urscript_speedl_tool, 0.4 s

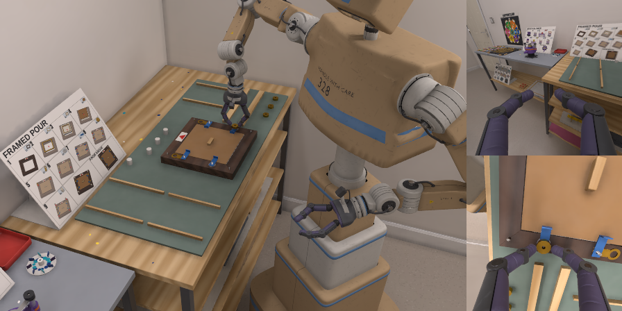R 12 1067 1601, -1 100 0, -97 -1 22, 24, tips 0 -21 146, 0 19 146. L 194 968 947, -95 27 -17, -17 0 98, 34, tips 0 25 146, 0 -25 146. Base. Camera 1937, 0 61 79, 100 -1 0

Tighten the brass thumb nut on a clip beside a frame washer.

speedl(in_tool([0.000, -0.001, -0.003, 0.01, -0.01, -2.10]), a=5) # right
rq_move(200) # right
set_thumb([0.000, 0.000, 0.000]) # right
set_index([0.000, 0.003, 0.000]) # right
speedl(in_tool([0.000, 0.000, 0.000, 0.00, 0.00, 0.00]), a=5) # left
rq_move(186) # left
set_thumb([0.000, 0.000, 0.000]) # left
set_index([0.000, 0.000, 0.000]) # left
set_base([0.000, 0.000, 0.000])
